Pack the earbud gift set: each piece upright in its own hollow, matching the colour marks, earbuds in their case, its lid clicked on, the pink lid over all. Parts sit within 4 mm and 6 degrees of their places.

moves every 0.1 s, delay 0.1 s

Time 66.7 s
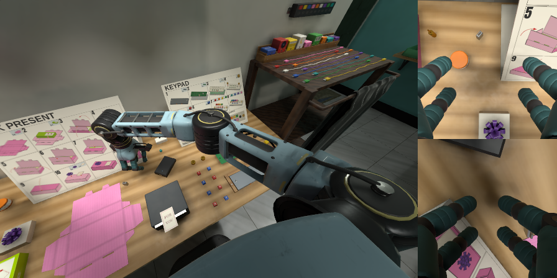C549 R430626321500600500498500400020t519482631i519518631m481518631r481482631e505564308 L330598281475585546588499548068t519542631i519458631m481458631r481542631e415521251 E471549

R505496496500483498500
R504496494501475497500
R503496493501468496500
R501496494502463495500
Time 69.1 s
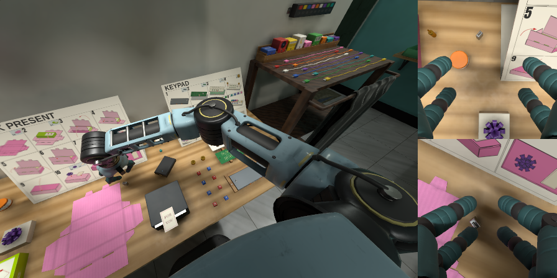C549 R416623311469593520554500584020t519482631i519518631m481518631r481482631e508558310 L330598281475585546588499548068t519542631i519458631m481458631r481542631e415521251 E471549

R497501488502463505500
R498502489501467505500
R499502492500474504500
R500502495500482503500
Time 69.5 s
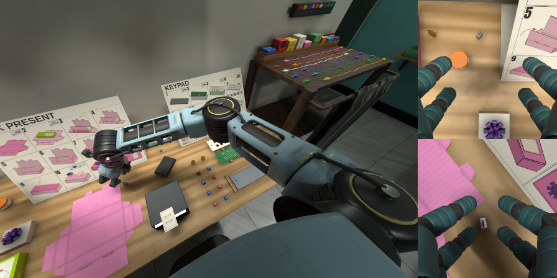C549 R415624307459591506513499599020t519482631i519518631m481518631r481482631e512560314 L330598281475585546588499548068t519542631i519458631m481458631r481542631e415521251 E471549

hold
R501500499500496501500
hold
hold
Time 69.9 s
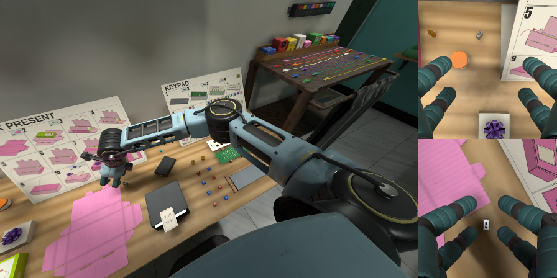C549 R414624306456590501501500600020t519482631i519518631m481518631r481482631e514562315 L330598281475585546588499548068t519542631i519458631m481458631r481542631e415521251 E471549

hold
R500506499
R498513498
R498520498
R499523498
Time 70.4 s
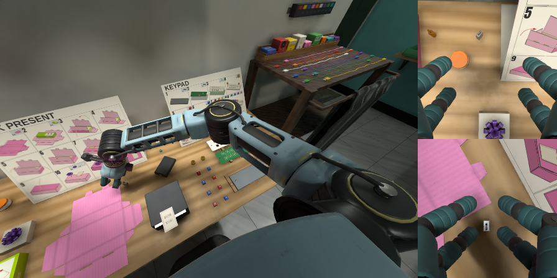C549 R414625306456590501501500600020t519482631i519518631m481518631r481482631e513563314 L330598281475585546588499548068t519542631i519458631m481458631r481542631e415521251 E471549

R500520499
R502515499
R502507500
hold
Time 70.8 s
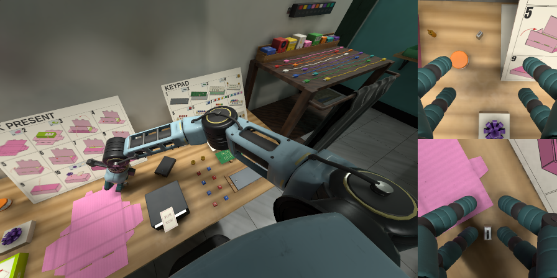C549 R413633305457590501501500600020t519482631i519518631m481518631r481482631e512566313 L330598281475585546588499548068t519542631i519458631m481458631r481542631e415521251 E471549

hold
hold
R501500499t500505500i500495500m500495500r500505500
hold
Rt500505500i500495500m500495500r500505500
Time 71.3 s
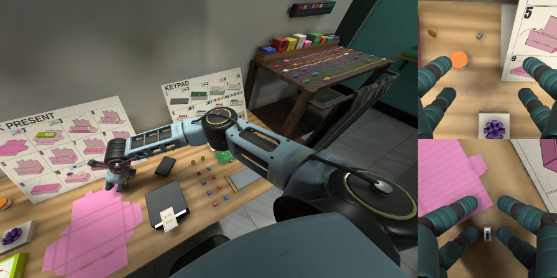C549 R413634305456590501501500600016t519485631i519516631m481516631r481484631e512567313 L330598281475585546588499548068t519542631i519458631m481458631r481542631e415521251 E471549

Rt500505500i500495500m500495500r500505500
Rt500505500i500495500m500495500r500505500
Rt500505500i500495500m500495500r500505500
Rt500505500i500495500m500499500r500501500
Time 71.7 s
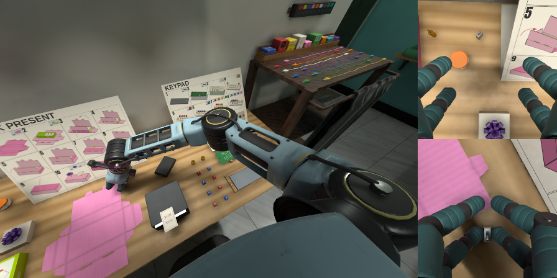C549 R413634305456590501501500600005t519490631i519511631m481512631r481488631e512567312 L330598281475585546588499548068t519542631i519458631m481458631r481542631e415521251 E471549

R502500500t500505500i500495500m500500499
Rt500501499i500498499m500496498r500504498
R501499500t500503497i500494496m500490496r500510496
R501494500t500502498i500496497m500493497r500507497
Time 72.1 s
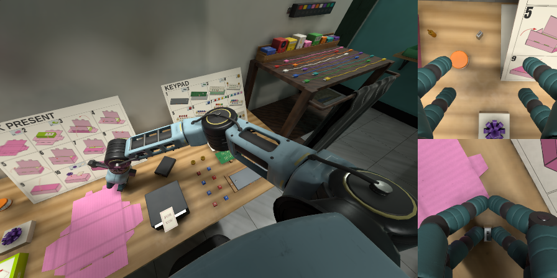C549 R414635305456590501501500600000t519494631i519508631m481511631r481489631e512567312 L330598281475585546588499548068t519542631i519458631m481458631r481542631e415521251 E471549

R502486499m500493498r500506498
R506470500i500497499r500506498
R513454502
R527446506
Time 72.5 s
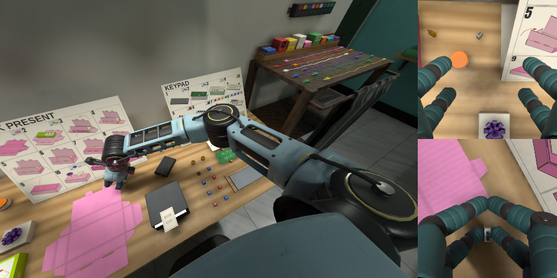C549 R414628306456590501501500600000t519494630i519507630m481511631r481489631e513565314 L330598281475585546588499548068t519542631i519458631m481458631r481542631e415521251 E471549

R542445509
R557454512
R567464514
R573475515499499499500
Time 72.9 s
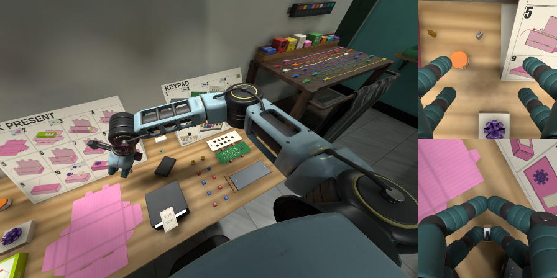C549 R429611309456590501501499600000t519494630i519507630m481510631r481489631e525555322 L330598281475585546588499548068t519542631i519458631m481458631r481542631e415521251 E471549

R575482515
R576489516
R577494516
R578497516
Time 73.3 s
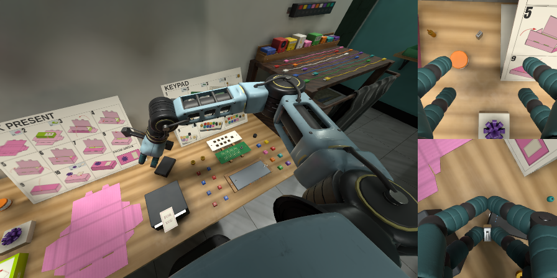C549 R453605315455589501501499600000t519494630i519507630m481510631r481489631e550552328 L330598281475585546588499548068t519542631i519458631m481458631r481542631e414521251 E471549

R578499516
R578500516
R577501516
R577501516
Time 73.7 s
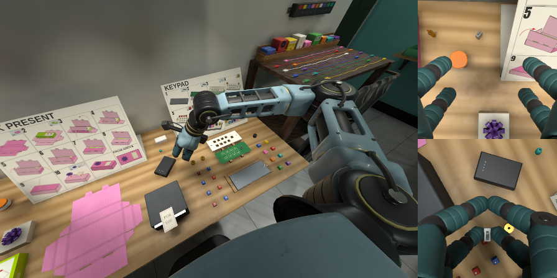C549 R480604321455589501501499600000t519494630i519507630m481510631r481489631e578553323 L330598281475585546588499548068t519542631i519458631m481458631r481542631e414521251 E471549

R576501515
R572500514
R565500513
R551500510
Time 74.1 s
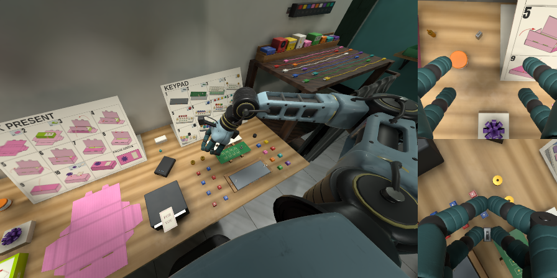C549 R505605327455589501501500600000t519494630i519507630m481510631r481489631e601554308 L330598281475585546588499548068t519542631i519458631m481458631r481542631e414521251 E471549

R535501507
R519500503
R508500501
hold
